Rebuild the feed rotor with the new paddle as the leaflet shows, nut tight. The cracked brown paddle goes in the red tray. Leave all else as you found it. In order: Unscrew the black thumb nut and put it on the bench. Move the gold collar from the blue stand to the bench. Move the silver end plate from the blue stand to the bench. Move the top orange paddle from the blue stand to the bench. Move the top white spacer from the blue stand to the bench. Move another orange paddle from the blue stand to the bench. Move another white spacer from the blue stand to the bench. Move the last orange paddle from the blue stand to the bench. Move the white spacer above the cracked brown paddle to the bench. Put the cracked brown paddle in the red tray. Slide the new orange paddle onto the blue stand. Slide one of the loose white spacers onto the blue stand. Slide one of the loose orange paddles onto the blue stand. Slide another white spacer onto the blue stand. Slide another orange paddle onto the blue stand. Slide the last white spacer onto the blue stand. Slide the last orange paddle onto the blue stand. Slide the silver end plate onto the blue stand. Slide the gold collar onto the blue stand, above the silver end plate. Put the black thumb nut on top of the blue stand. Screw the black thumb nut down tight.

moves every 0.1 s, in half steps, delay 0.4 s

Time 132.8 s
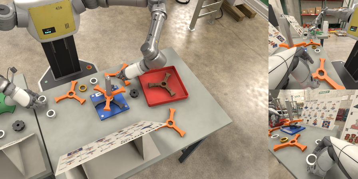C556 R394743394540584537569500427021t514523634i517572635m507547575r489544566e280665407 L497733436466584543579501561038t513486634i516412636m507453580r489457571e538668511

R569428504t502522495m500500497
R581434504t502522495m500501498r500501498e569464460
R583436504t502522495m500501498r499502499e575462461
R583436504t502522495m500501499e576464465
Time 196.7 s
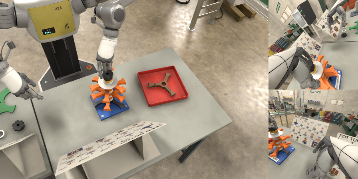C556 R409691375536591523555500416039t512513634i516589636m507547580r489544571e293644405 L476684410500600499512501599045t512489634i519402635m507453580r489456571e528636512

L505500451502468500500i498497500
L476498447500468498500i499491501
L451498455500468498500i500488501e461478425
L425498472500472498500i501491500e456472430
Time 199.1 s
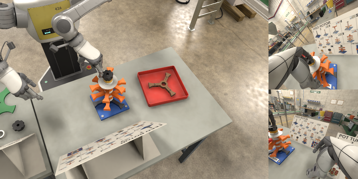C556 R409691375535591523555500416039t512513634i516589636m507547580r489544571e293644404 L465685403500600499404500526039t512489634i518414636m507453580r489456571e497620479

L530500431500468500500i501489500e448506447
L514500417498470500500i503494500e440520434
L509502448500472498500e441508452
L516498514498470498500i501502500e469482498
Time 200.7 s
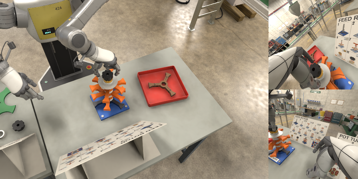C556 R410691375535591523555500416039t512513634i516589636m507547580r489544571e293644404 L481685396501600500400501495038t512488634i516414635m507453580r489456571e489616476

Lt500498500i501500500
Lt500497500
Lt500496500i500499500
Lt501496500
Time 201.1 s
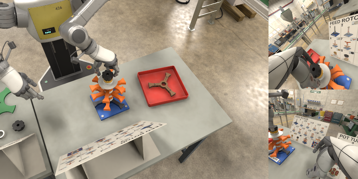C556 R410691375535591523555500416039t512513634i516589636m507547580r489544571e293644404 L481685396501600500400501498034t513486634i516418635m507453580r489456571e490616477

Lt501496500
Lt501496500
Lt501496500
L500498502500506500500i500504500
L502498502500518500500t501484497i502517497m500500498r500500498
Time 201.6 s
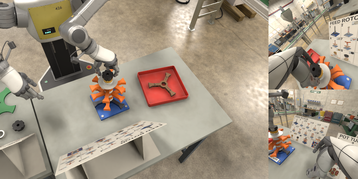C556 R410691375535591523555500416039t512513634i516589636m507547580r489544571e293644404 L481685396500600499400500498029t514480634i516417635m507453580r489456571e490616477

L503500504500534500500t503472492i504529492m500500496r500500497
L501500504500550500500t503467490i505533490r500500497e535502529
L501498504500560500500t503466489i505534489m500500497r500500497
L503498504500562502500t503466489m500500497r500500497
L502498502500556502500t503466489m500500497r500500497
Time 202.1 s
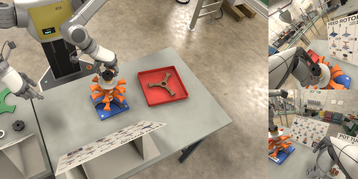C556 R410691375535591523555500416039t512513634i516589636m507547580r489544571e293644404 L481685396501600500401501512025t514478634i516420635m507453578r489456569e493616479

L500498502498540500500t503466489m500500497r500499497
L501498504498528500500t503466489m500500497r500499497
L502498502500490500500t503466489m500500497r500499497
Lt503467489m500500497r500499497
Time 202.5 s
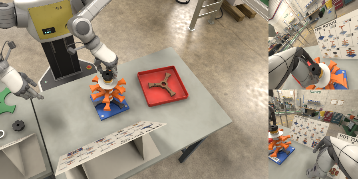C556 R410691375535591523555500416039t512513634i516589636m507547580r489544571e293644404 L481685396500600501414500551024t514477634i516420635m507453574r489456565e503618487

Lt503466489m500499497
Lt503466489r500499499
Lt503466489m500499499
L500498502500512500500t503466489
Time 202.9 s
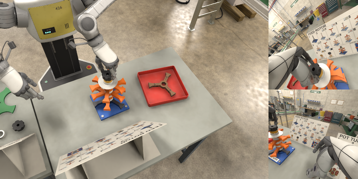C556 R410691375535591523555500416039t512513634i516589636m507547580r489544571e293644404 L481685396501600500415501552024t514477634i517420635m507453570r489455561e503618487

L500498502500534500500t503466489
L500498502500540502500t504466489
L503498504500524502500t504466489
L502498502498510500500t504466489
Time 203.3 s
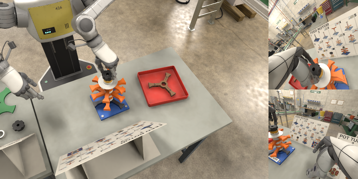C556 R410691375535591523555500416039t512513634i516589636m507547580r489544571e293644404 L481685396501600501417501556025t514477634i517420635m507452568r489454560e504619488

L500498502t504466489
Lt503466489
L505486505t502481496i503519496e497494505
L509462509t500498500i500502500e496486517
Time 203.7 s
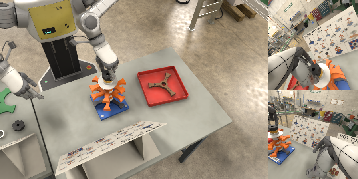C556 R410691375535591523555500416039t512513634i516589636m507547580r489544571e293644404 L481685396501600500428500569025t514477634i516420635m507452568r489454560e508621491

L524446523498506502500t500501500i500499500
L549450545495510509500
L572480562492512513500t499506500i500494500m500501505r500501504
L585506569490514514500t499508500i500492500m500502508r500503507
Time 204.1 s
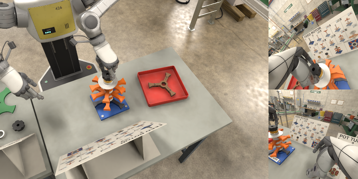C556 R410691375535591523555500416039t512513634i516589636m507547580r489544571e293644404 L481684396501600501428500569026t514478634i516420635m507452568r489454560e508619493

L585522569490516516500t498509500i500491500m500502508r500503507e564548610
L583524569490516518500t499506500i500495500m500500506r500501506e554550611
L583522569490516516500i500499500m500499504e544556611
L583524571490516516500e534558608
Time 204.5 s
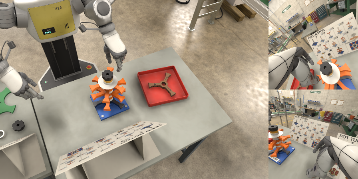C556 R410691375535591523555500416039t512513634i516589636m507547580r489544571e293644404 L492677406494600496433499574029t514480634i516417635m507453571r489455563e520624512

L583526569490516516500m500500502r500500501e521552602
L585524569490516516500r500500501
L585524569490516516500
L583524569490516518500
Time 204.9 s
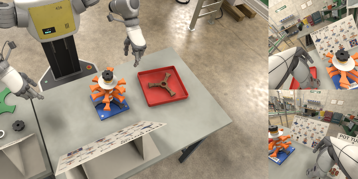C556 R410691375535591523555500416039t512513634i516589636m507547580r489544571e293644404 L512683422480597489445498583039t512487634i516411635m507453579r489457570e530636537

L573522560490514516500
L555516547494510511500
L535508529497506505500
L514500514498504502500
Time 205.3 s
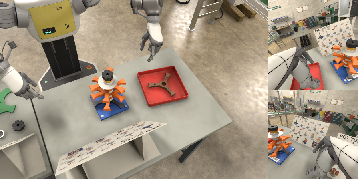C556 R410691375535591523555500416039t512513634i516589636m507547580r489544571e293644404 L530689437467593485455499590039t512488634i516411635m507453580r489457571e531646557

L501498504
hold
hold
hold
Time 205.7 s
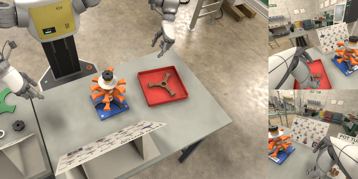C556 R410691375535591523555500416039t512513634i516589636m507547580r489544571e293644404 L539691444461590483460500592039t512488634i516411635m507453580r489457571e530649563

hold
L498498500
hold
hold
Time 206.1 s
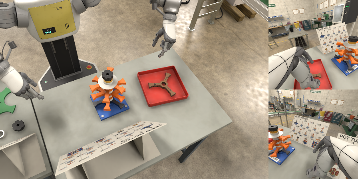C556 R410691375535591523555500416039t512513634i516589636m507547580r489544571e293644404 L539691444460590483461500592039t512488634i516411635m507453580r489457571e530648563

hold
hold
hold
hold
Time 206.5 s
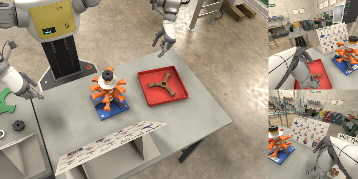C556 R410691375535591523555500416039t512513634i516589636m507547580r489544571e293644404 L539691444460590483461500592039t512488634i516411635m507453580r489457571e530648562

hold
hold
hold
hold
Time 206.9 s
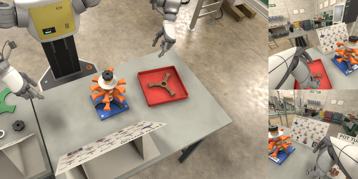C556 R410691375535591523555500416039t512513634i516589636m507547580r489544571e293644404 L539691444460590483461500592039t512488634i516411635m507453580r489457571e530648562

done
